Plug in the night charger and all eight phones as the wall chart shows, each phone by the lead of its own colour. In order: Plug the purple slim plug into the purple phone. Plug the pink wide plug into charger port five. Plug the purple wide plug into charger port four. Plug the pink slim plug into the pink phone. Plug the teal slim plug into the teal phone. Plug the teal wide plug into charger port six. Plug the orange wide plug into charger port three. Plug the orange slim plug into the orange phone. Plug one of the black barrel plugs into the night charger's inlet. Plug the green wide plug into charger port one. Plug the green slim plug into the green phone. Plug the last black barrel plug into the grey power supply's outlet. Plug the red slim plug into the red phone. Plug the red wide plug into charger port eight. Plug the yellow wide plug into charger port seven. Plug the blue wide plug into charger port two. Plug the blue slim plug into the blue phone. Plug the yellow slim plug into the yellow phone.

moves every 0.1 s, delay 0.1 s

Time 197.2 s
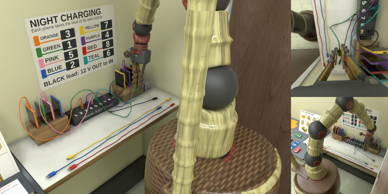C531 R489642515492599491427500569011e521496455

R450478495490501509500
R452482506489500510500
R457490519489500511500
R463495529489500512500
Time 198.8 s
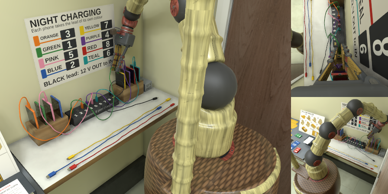C531 R464630537473592472428500569012e515511473

R502496500514500486500
R502498501513500487500
R501498500509500492500
hold
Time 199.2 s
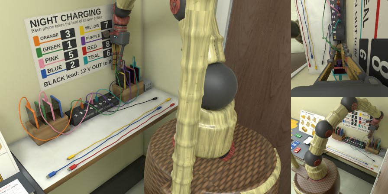C531 R464629537489599489428500569012e511505465

R501498500501500499500
hold
R501498499
hold
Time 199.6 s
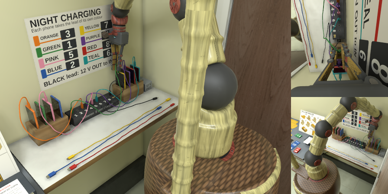C531 R464629538491599490428500569011e510504464

R500496498500500500494
R498488496500500500494
R496477494500500500494
R496462494
R496453494
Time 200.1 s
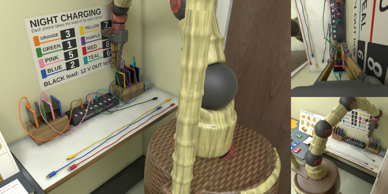C531 R464625537491599490428500570011e510502462

R490450488
R481458478
R470474467499500501500
R463489460
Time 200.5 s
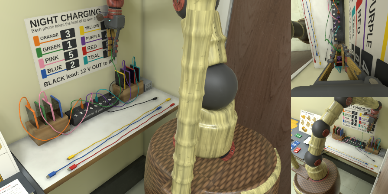C531 R460607532491599491428500570011e511494454

R461498456498500501500
R460498457
R461498456498500502500
R461497457
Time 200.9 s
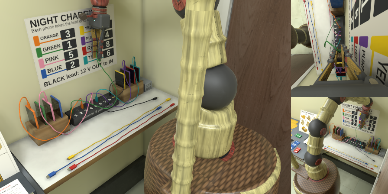C531 R444605516490599489428500570011e506491445

R462498457499500503500
R462498457
R462498457498500502500
R461499457498500502500
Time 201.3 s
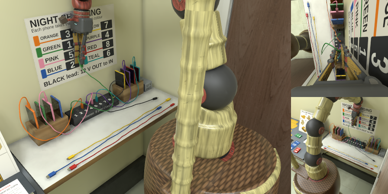C531 R428605499488599489428499570011e501489437

R461499458
R462499458499500502500
R463498458498500502500
R463499458
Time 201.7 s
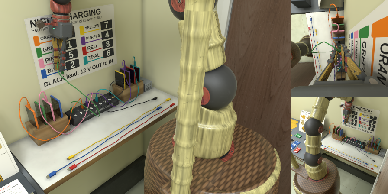C531 R411605481486598487428499570011e495489431

R464504460498500502500
R467512464499500503500
R479526476
R490537488
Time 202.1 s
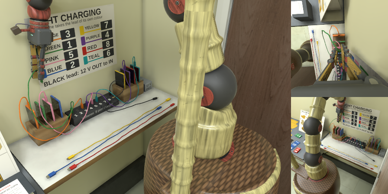C531 R396607465485598486428499570011e488492426

R499537497
R501527500
R503514500
hold
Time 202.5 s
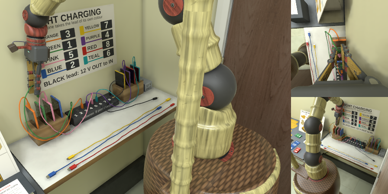C531 R393621462484598485428499570011e482497427

hold
hold
hold
hold
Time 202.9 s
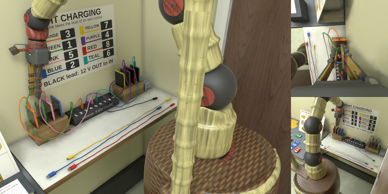C531 R394623461483598486428498570011e482497427

hold
R502498502
hold
R502498501
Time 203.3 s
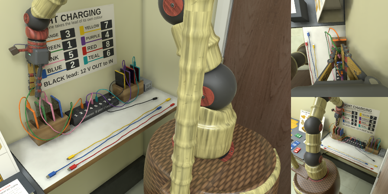C531 R393623462483598485428498570011e482497427

hold
hold
hold
R501501498501499499500
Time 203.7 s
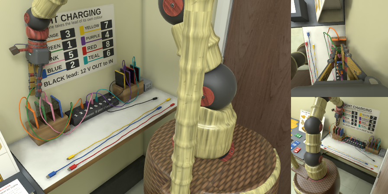C531 R394623462483598485428498570011e482497428

R499503496502499497500
R498505494503499497500
R498504495503500497500
R501505497
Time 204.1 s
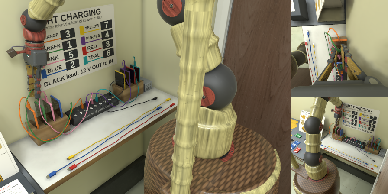C531 R393624461487598488427499569011e480498427

R501504499
R502505500
R501505500
R502506500
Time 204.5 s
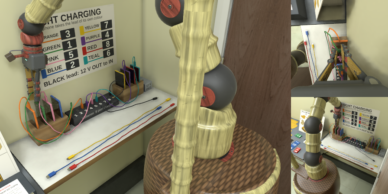C531 R392627460488599489428499569011e479500426

R502508499
hold
hold
R502505500
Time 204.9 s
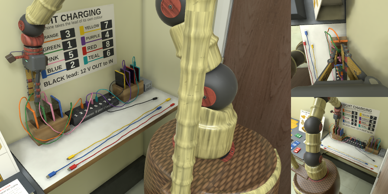C531 R392628460487599489428498569011e478500427

hold
hold
R502506499
R502507499500500500514
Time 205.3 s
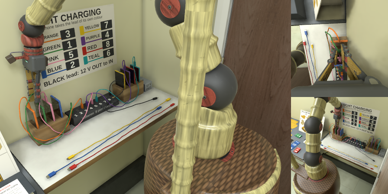C531 R392628460488599489428499569011e478501427

R502504499500500500506
R502501500500500500510
R502500500
hold
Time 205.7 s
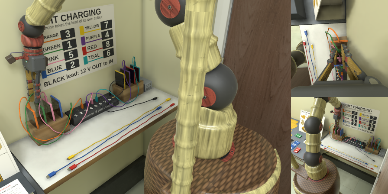C531 R392629460488599489428499569014e478501427

hold
hold
hold
R501496499
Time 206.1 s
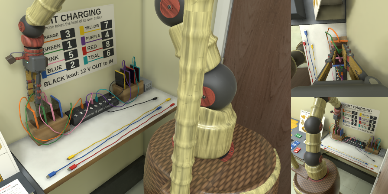C531 R392629460488599489428498569021e478500427

R501483499
R501467499500500500497
R504452497
R511449494501500499500
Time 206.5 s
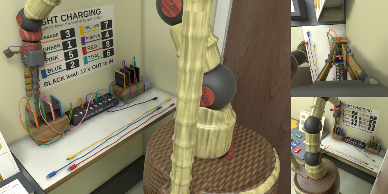C531 R392621460488599489428498569021e480498425

R528463489502500497507
R544482485504500495500
R554496484504500493500
R557500486505500493500
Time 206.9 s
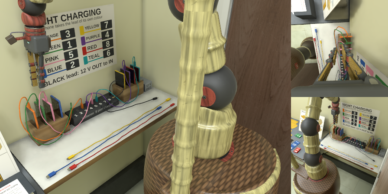C531 R404609455491599494428498569018e491488419

R558505494504500493500
R557508503504501494500
R555511516502502496500
R551513525501503498500
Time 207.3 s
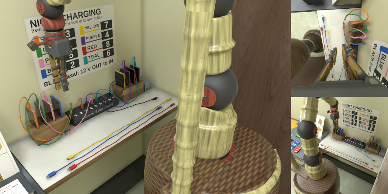C531 R427611453499600499428499570018e503481414

R547515533500503499500
R543515537500503499500
R541515539500503499500
R541516539500503499500
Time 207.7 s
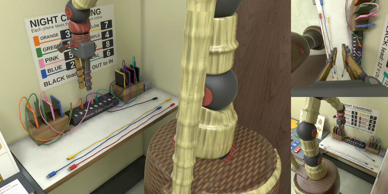C531 R445617467499600499431500573018e509481417

R540515540501503499500
R540515540501503499500
R541515540501503499500
R541516540501503500500
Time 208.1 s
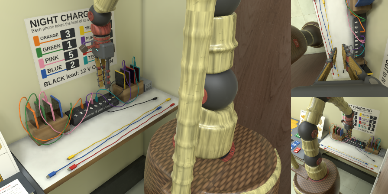C531 R460624483500600498434501575018e512483425

R541516540501503500500
R541516539501503499500
R540515539501503499500
R540515540501504499500
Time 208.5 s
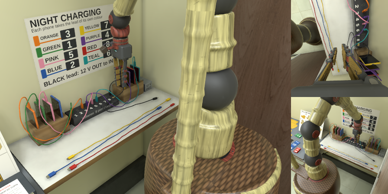C531 R476630499500600498438501578018e516486435

R540516539501504500500
R540516539501503500500
R540515539501503499500
R540515539501503499500
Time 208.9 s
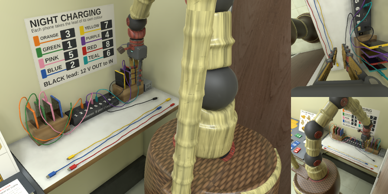C531 R492637515499600498441501581018e520491447

R540516539501503499500
R540517538501503499500
R537520536502503499500
R532524531502503500500
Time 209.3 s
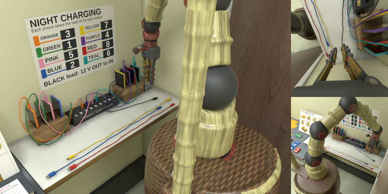C531 R508644531500600498445501584018e526498459

R521531520
R512536511
R504535503501500499500
R501528500
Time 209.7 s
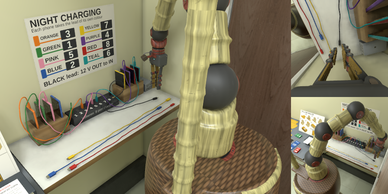C531 R515657539499600499447501585018e529508469

R500515499
hold
hold
hold
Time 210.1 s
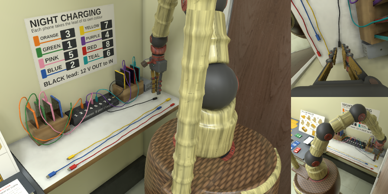C531 R515663539500600499447501585018e529513473

R500499499
hold
hold
R499499497
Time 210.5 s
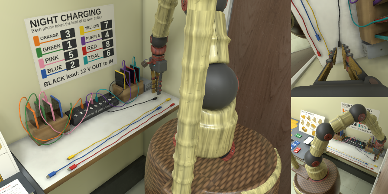C531 R515663539500600499447500585018e529513473

hold
hold
hold
R493503495500502500500
R487508492500503500500
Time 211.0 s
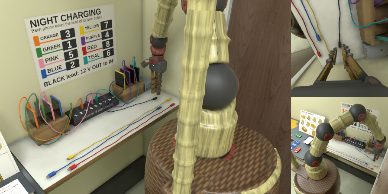C531 R515663538500600499447500585018e528513473

R485511490500503500500
R488511493501503500500
R494510495
R498509497
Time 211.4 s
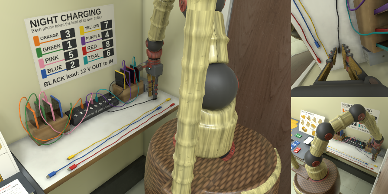C531 R510668536500600500450500587018e525515473

R500507499
R500506499
R500503499
hold
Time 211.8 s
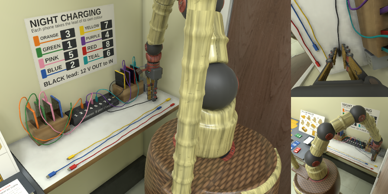C531 R510672536500600500451500587018e524518475

R500500499500500500491
hold
hold
hold
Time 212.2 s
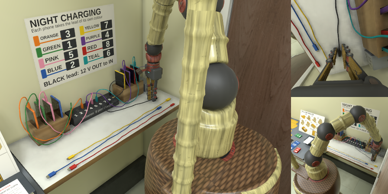C531 R510672536500600500451500587018e524518475

hold
hold
hold
hold
R500498499500500500504
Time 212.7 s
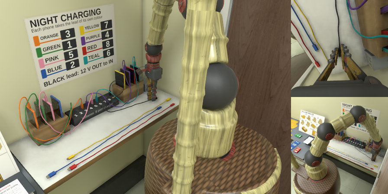C531 R510672536500600500451500587009e524518475

R500498499500500500508
hold
hold
R499498499
R499497499
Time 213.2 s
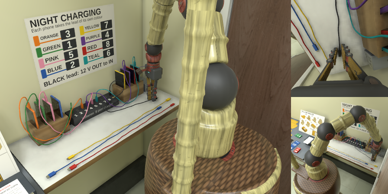C531 R510672536500600500451500587018e524518475

R500492499
R502486499
R506483502
R510483504
